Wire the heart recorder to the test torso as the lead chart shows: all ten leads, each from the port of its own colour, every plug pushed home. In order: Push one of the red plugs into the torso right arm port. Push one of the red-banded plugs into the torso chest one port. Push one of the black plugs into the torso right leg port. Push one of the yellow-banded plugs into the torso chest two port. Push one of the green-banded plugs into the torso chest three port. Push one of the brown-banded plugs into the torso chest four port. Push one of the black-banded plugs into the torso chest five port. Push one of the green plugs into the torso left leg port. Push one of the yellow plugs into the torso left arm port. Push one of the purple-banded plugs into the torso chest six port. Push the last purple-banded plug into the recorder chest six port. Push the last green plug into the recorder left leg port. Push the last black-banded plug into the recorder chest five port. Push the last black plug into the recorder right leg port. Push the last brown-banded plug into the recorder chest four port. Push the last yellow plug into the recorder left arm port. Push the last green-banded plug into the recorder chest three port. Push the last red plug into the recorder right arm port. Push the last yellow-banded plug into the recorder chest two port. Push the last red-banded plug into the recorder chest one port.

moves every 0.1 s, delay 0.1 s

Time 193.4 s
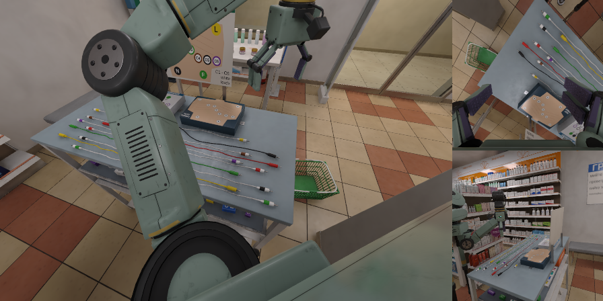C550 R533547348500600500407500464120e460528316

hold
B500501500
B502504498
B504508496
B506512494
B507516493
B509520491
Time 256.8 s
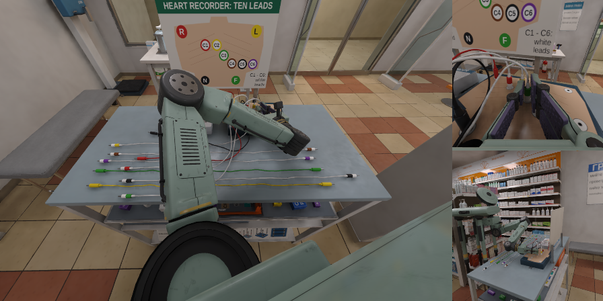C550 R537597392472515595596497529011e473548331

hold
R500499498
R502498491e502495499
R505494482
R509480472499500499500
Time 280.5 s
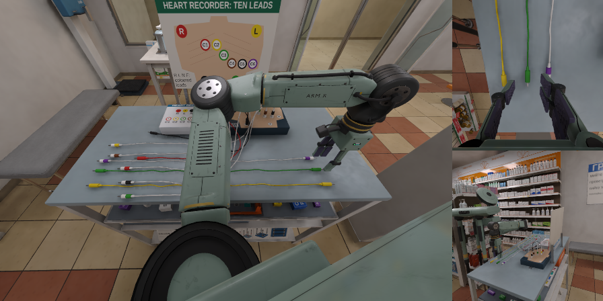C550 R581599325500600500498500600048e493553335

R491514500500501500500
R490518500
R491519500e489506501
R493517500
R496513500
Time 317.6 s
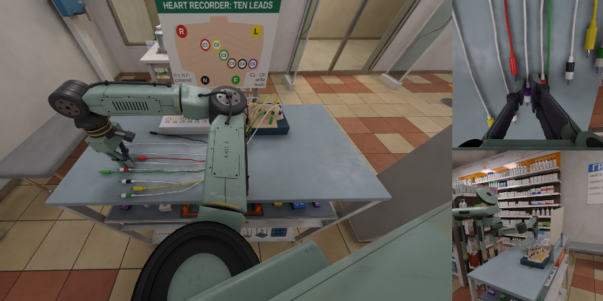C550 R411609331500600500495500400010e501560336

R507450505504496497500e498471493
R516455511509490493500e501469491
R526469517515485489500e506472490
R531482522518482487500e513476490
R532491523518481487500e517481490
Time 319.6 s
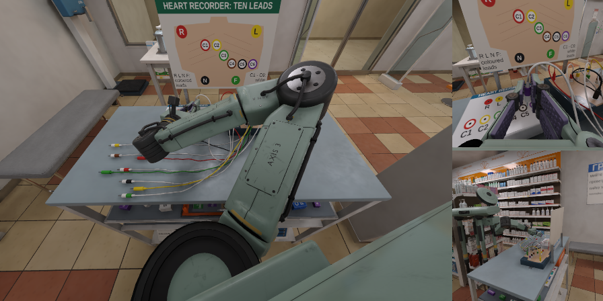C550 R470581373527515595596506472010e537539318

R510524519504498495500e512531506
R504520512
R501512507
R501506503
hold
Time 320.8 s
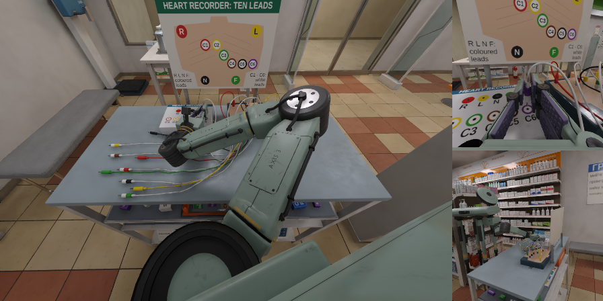C550 R475592383524504597597498476010e543551319

R500505500
R500505500
R500504500
R500505500
R500505500499500500500
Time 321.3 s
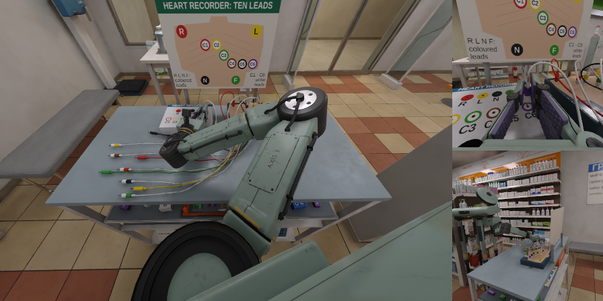C550 R475593383524504597597498476010e543552320

R500500501500500500500
R499499501500500500500
hold
hold
hold
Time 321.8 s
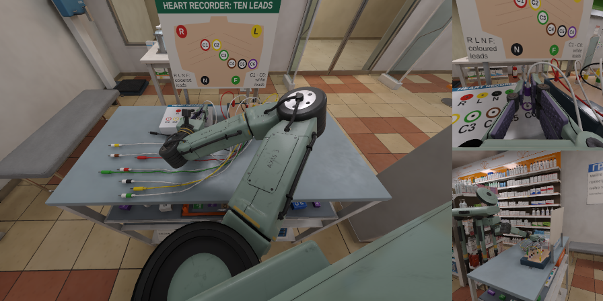C550 R475593383524504597597498476010e542552320

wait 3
R501501500
R501502500
R501504500
R500504500499500501500
hold
hold
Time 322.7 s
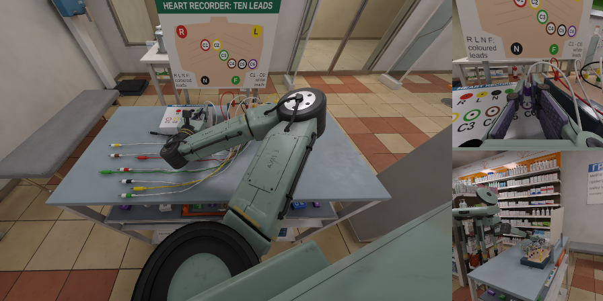C550 R476594383524504597597498476010e543553320

hold
R500503499497500500500
R499504499494500501500
R499505498492500502500
R499506498492499502500
R499507498494499502500
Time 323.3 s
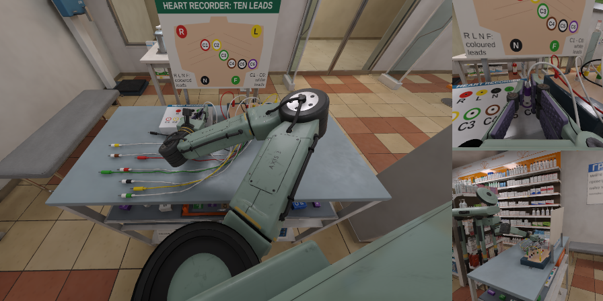C550 R476595383525510596597498476011e544553320

R499509499496500501500
R499510499
R499512499
hold
hold
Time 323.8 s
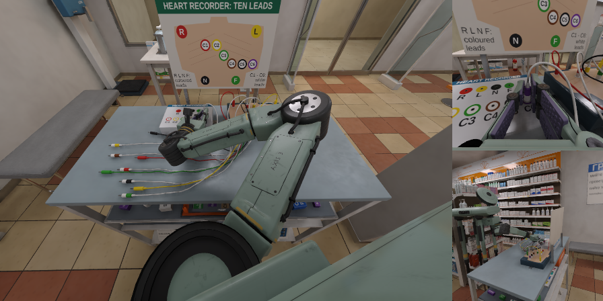C550 R476597383524513596597498476010e544554320

hold
R500504500
R500501500497499501510
R500500500498500500508
R500500500499500500500
hold
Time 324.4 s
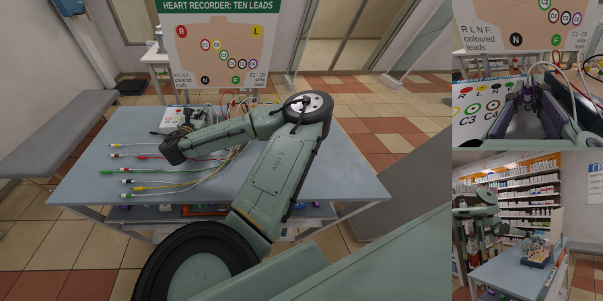C550 R476597382524515596597498476016e545553319

R500499498
R498498491
R495494482
R490480471499501501500
R485468464497502504529
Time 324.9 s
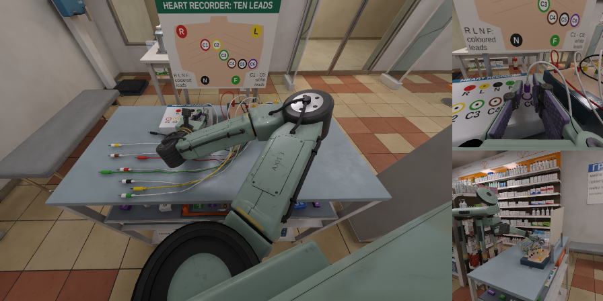C550 R475595378524516596597498476019e545553319

R473474464492505511500e477493513
R463488468488508518500e458480517
R457498471485510522500e451473515
R456502473484512523500e456482514
R457504475484512523500e460494513
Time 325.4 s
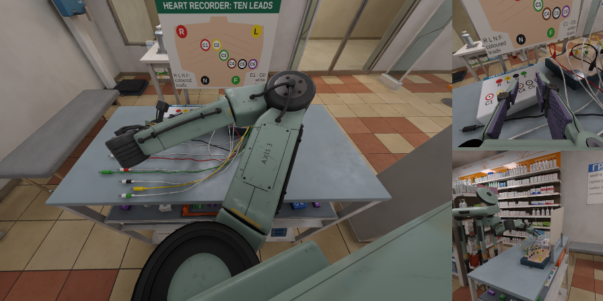C550 R460586360527538589592516465038e530544324

R456506475484512523500e463500512
R456505474483513522500e466498509
R455505473483514522500e466494505
R456505474483515520500e468489501
R456504475483516518500e468497503
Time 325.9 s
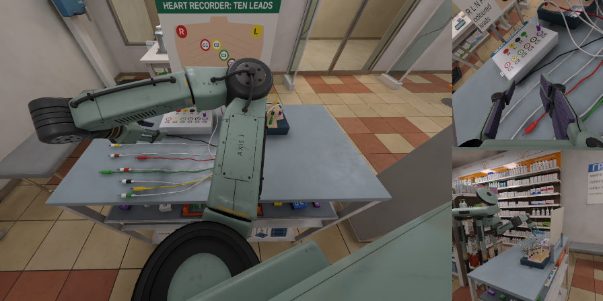C550 R436588346523572565569536437048e509541329

R456504475482518517500e468509507
R456505474482518516500e468515508
R456504474482519514500e468516507
R457504475482519513500e470517505
R459505476482519513500e475517504
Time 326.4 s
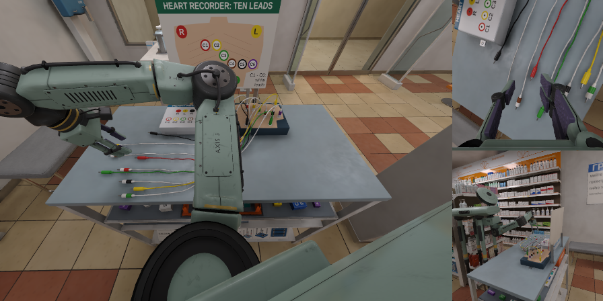C550 R412591331514594531532525409048e491545332

R462506478483518512500e481518504
R471512483487514509500e486518504
R479519488491509507500e492518504
R488519494495505504500
R496513498
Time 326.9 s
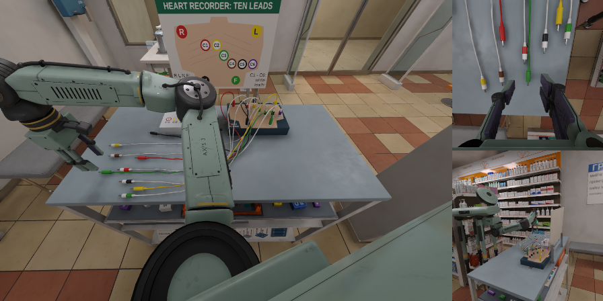C550 R395595321502600503503503400048e481554334

R500506500
hold
hold
R500501500
hold
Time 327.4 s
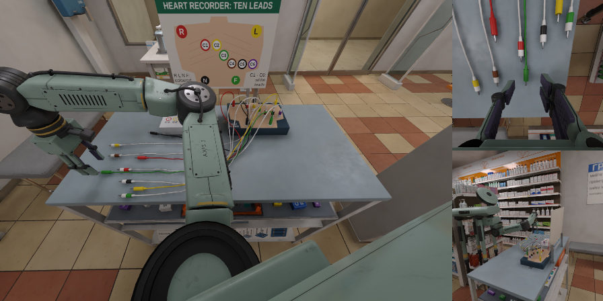C550 R393600320500600500500500400048e481557335

hold
hold
R505506501500500500469
R510513502500501500500
R512518502
R511519502
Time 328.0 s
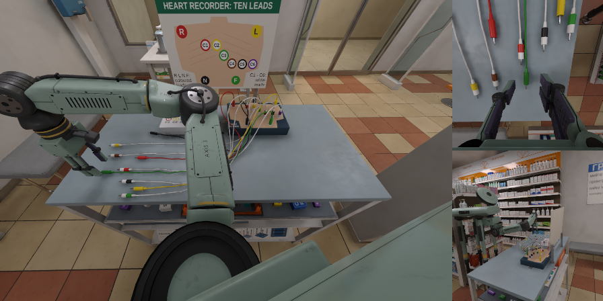C550 R395602320500600500500500400044e483558335

R507517501
R504514501
R502511500e504503501
R500509500500500500483e501500500
R500505500
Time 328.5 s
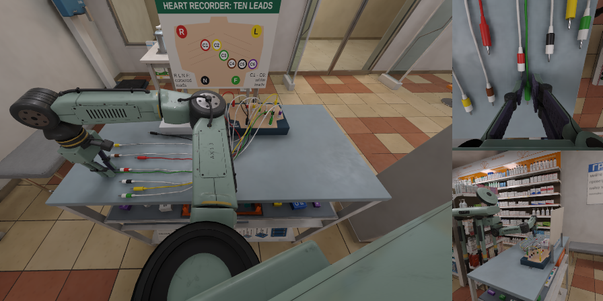C550 R399611321500600500499500400017e487563337

R500502500
hold
hold
hold
hold
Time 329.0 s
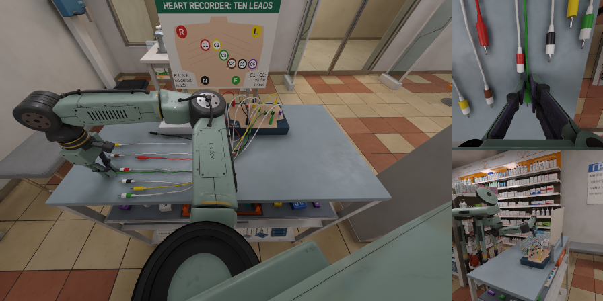C550 R399612321500600500499500400010e487563337

hold
R500492501
R500480501
R502462502502499499500
R507450507504496497500e498470493
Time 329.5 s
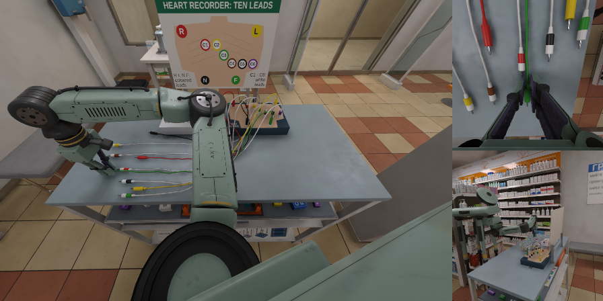C550 R399608321500600500499500400010e487561336

R518455518509491493500e503467492
R528469528515486490500e509471492
R533482534518482488500e515476493
R535491536519481486500e519481494
R535495536520481485500e522484494
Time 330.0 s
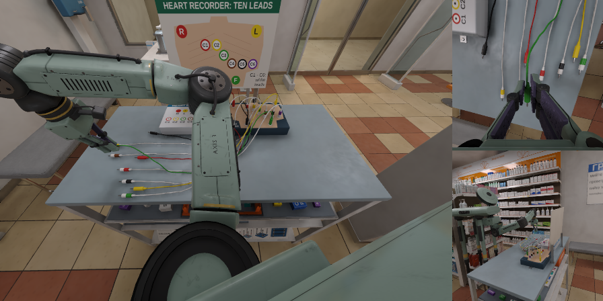C550 R410588332510597521520519404010e491546333

R535495536520482486500e525485493
R536495536519482484500e527484491
R536495536518483483500e527485490
R534494536518485482500e525485489
R534494536517486481500e524484488
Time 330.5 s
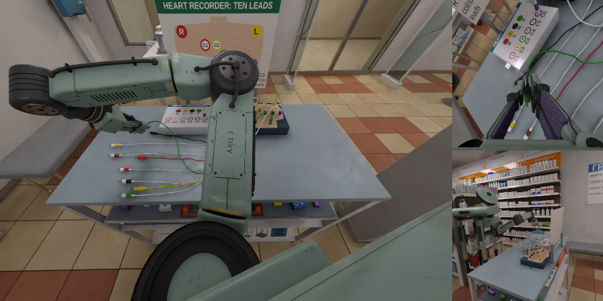C550 R429585352522578559558538428010e505538329

R536495536517487479500e524493491
R536495535517488479500e524501494
R534495535517490478500e523503495
R534494535517491477500e524510498
R533494534516491477500e525512497
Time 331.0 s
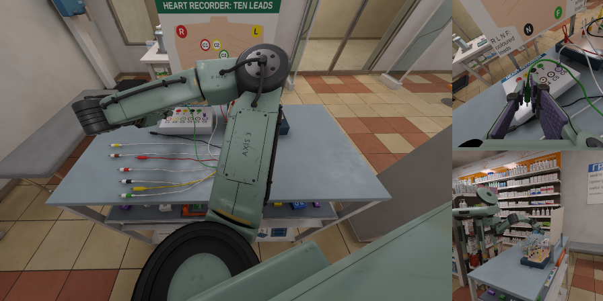C550 R448582372529544585586528457010e518535324

R534496534516492477500e528514496
R531503534515493479500e528523499
R527512535512494483500e528531501
R519522529508496489500e518530504
R510525521504498496500e506520505
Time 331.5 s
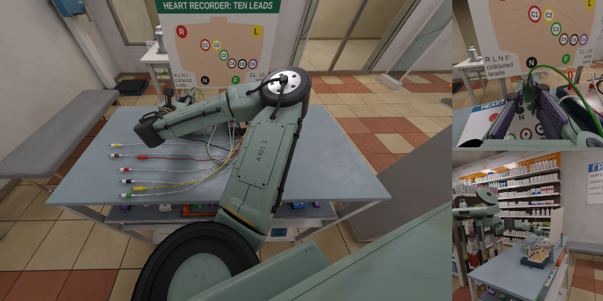C550 R464582391526508596596501473010e533545323

R504521513501499499500
R501513507
R501506503
hold
hold
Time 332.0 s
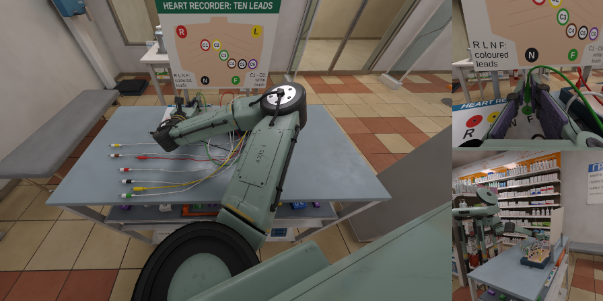C550 R467591397525504597597498475010e534552325

hold
hold
R500502500
R500504500
R500505499
R500504499
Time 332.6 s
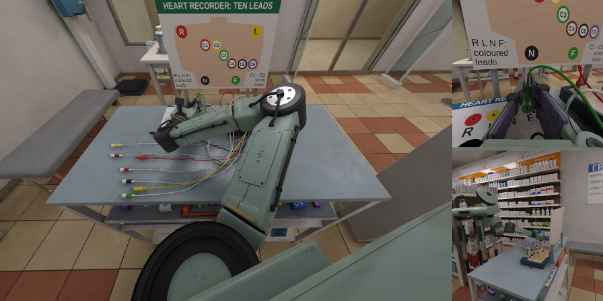C550 R467592397525504597597498475010e534553325

R500504500
R500504501
R500504500
hold
hold
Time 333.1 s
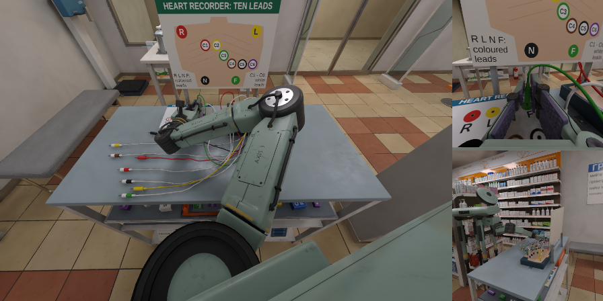C550 R467594397525503597597498475010e534554326

hold
R500502500498500500500
R500503500495500501500
R500504499492500502500
R499506499491500502500
R499507499493500502500
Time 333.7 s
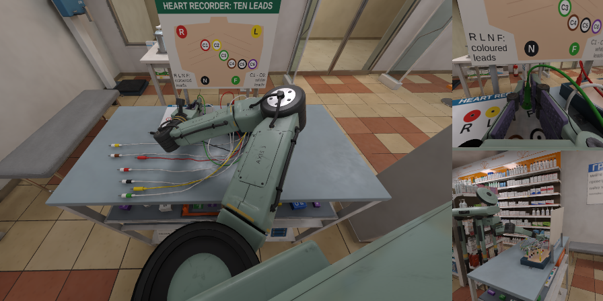C550 R467594398525509596597498475010e535554325

R499508499
R499510498497499501500
R499513498
R499513499
R499512499496500500500
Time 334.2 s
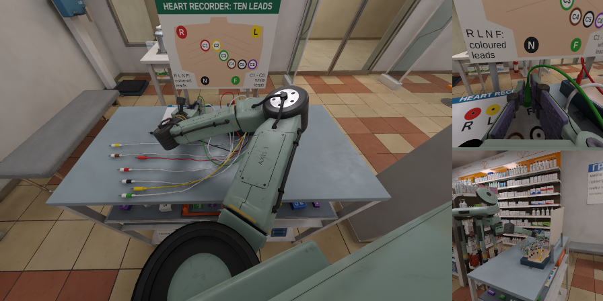C550 R467595398524513596597499476010e535554325

hold
hold
R499510499
R499508498
R499505498
R499503497
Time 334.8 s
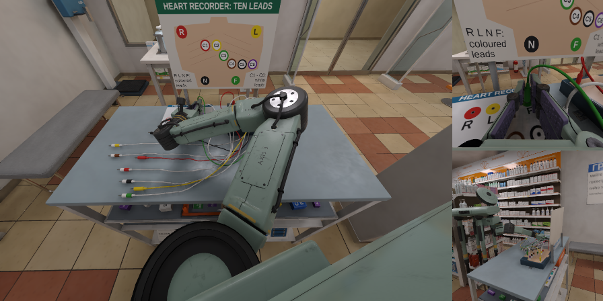C550 R467595398525513596597499475010e535554325

hold
R499505497
R499507498
R499509498
R499511498
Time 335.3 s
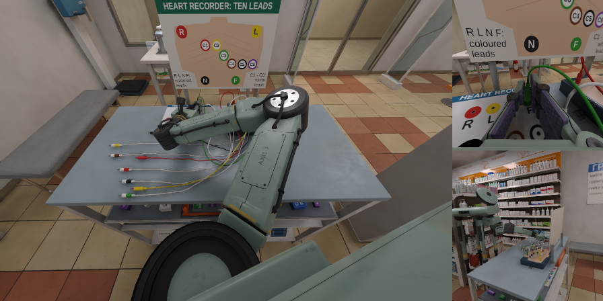C550 R467596397525513596597499475010e535554325

R499512498
hold
hold
R500504499
R500501500497500500510
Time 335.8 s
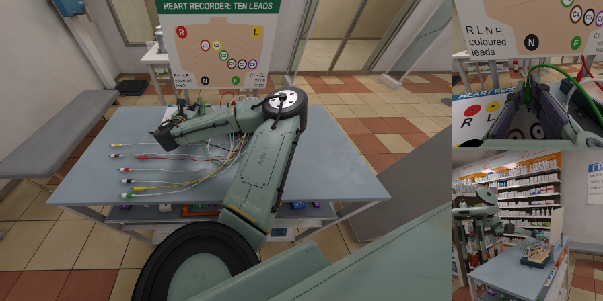C550 R467596397525513596597499475010e535555326

R500500500498500500508
hold
hold
R500500498
R498498491
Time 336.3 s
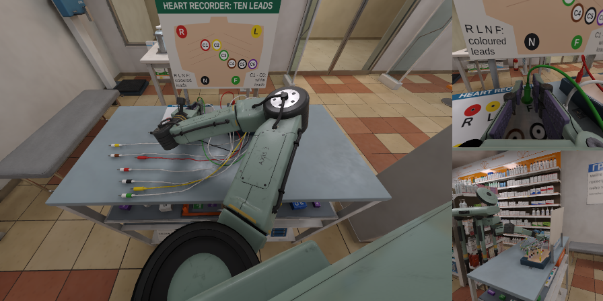C550 R467596397524515596597498476018e536554325

R495494482
R491480470499500501500
R487469462497502504529e495483497
R482475459492505511500
R476488458488509518500e480502511
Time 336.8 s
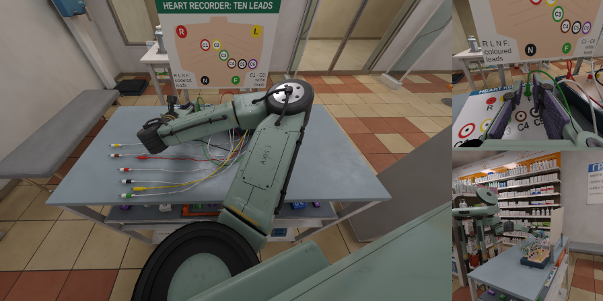C550 R463587383525520595597502474022e535550324

R474498459485511522500e474495511
R474503462484511523500e474485506
R473504462484511523500e476480502
R473505462484512523500e478478499
R473505462483513522500e479487501
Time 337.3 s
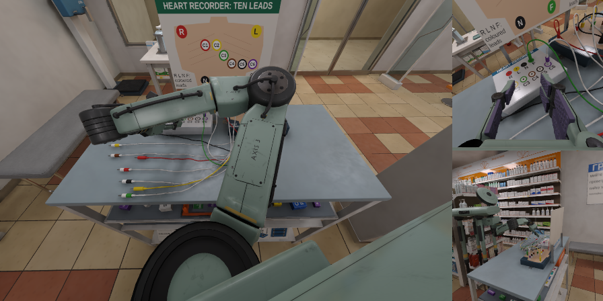C550 R449587361526556579583529452047e523545327

R473505461483514521500e481492502
R472506460482516520500e480494503
R473505461482517518500e480503506
R472504461482518517500e479511509
R473505461481519516500e482504505
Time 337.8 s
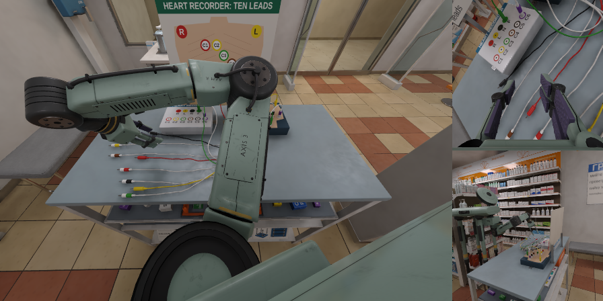C550 R435589339519585550552534422047e513541329

R473505462481520514500e486496501
R474504462481520513500e487501503
R474504462481519513500e489510506
R476506466483517512500e492515507
R480513473486514509500e495517507
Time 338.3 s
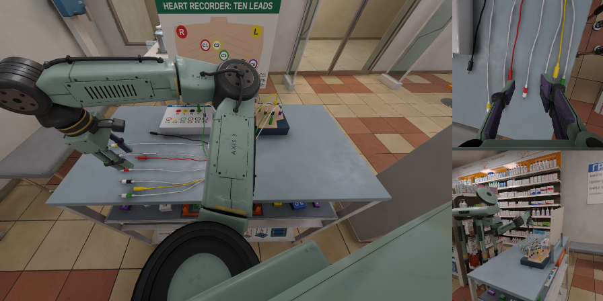C550 R421592319507599513514512402047e505543331

R486519482490510506500
R492518490494506504500
R497512496
R500507499
hold
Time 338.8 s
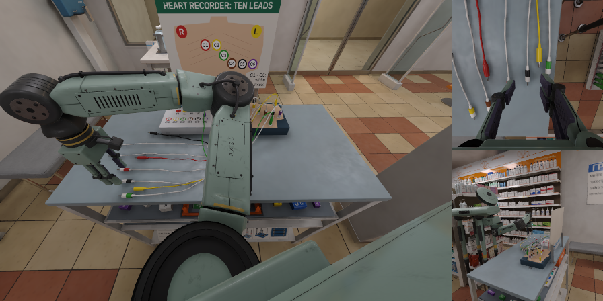C550 R416599312500600500501500400047e503550334

hold
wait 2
R504507500500500500469
R509514500
R511518501
R510519501499499500500
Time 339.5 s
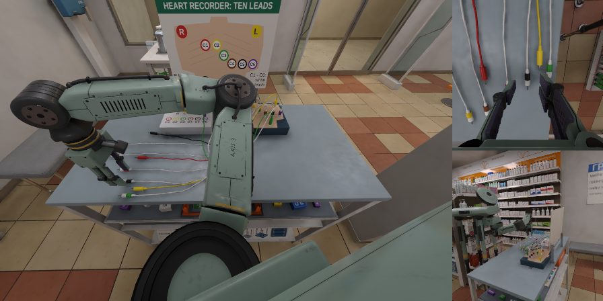C550 R418603312500600500501500400041e505552334

R507517500e507506500
R504514500500500500500
R501511500
R500509500500500500483
R500505500
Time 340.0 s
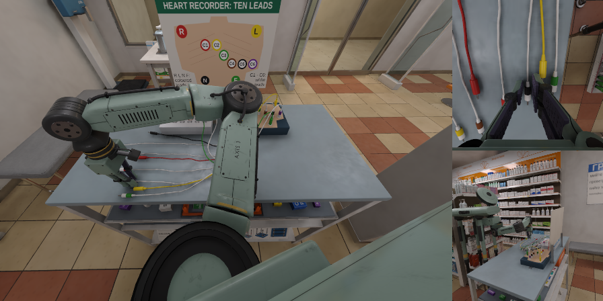C550 R421611312500600500501500400016e509556335

hold
hold
hold
hold
hold
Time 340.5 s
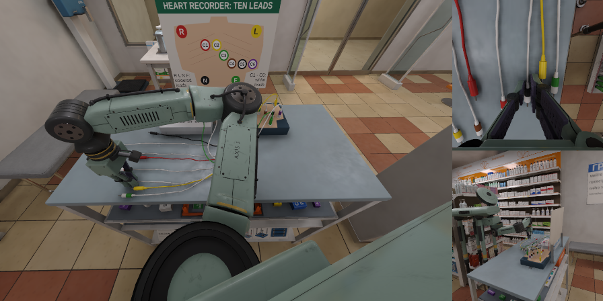C550 R421612312500600500502500400010e509557335

hold
hold
hold
R500492500
R500481501
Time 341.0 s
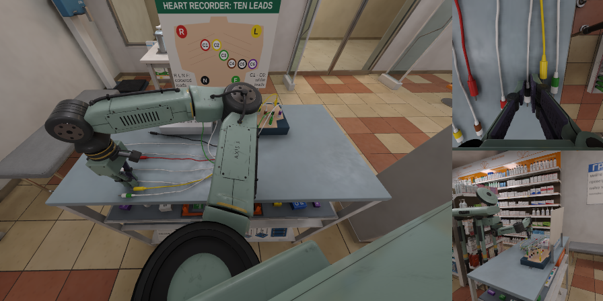C550 R421612312500600500502500400010e509557335

R502463503502498499500
R505451506504496497500e498471492
R511456516510491493500
R518468525515486490500
R522481530518483488500
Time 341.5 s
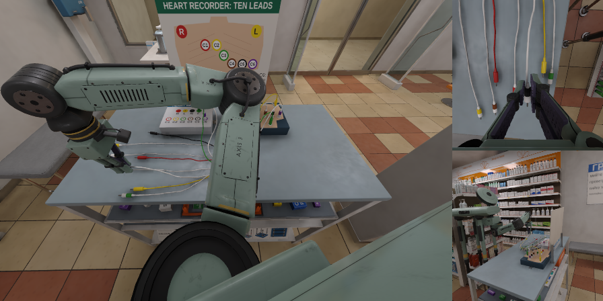C550 R424593316504600508509507401010e508546332

R523490533519482487500e507482491
R523495534520481486500e510483490
R523495533520482485500
R524495533519483484500
R524495533518484484500
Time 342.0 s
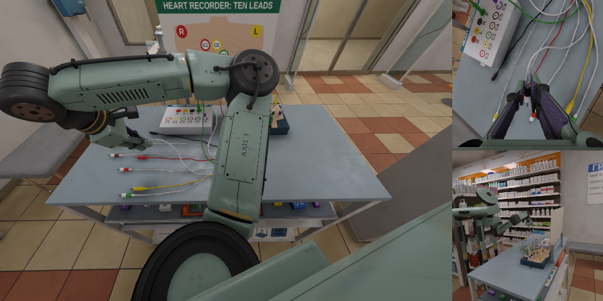C550 R436587333518588545545533417010e513537327

R524494532518485483500e514486488
R524494533518486481500e513482486
R523494532517487480500e511492491
R523494533517488478500e511499495
R523495531517490478500e510503498
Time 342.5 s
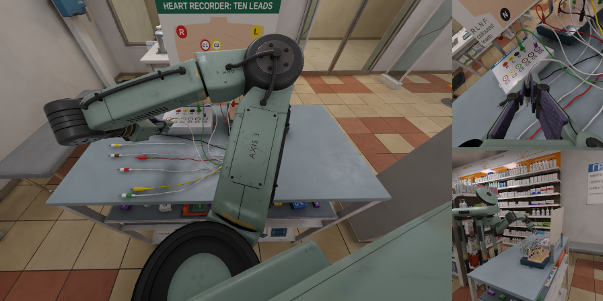C550 R449583351526559576577535446010e520531321

R523494531517491478500e511503498
R522494531517491477500e514508500
R522496531516491477500e517515501
R522504533515492479500e521524504
R519512532513494483500e520528506
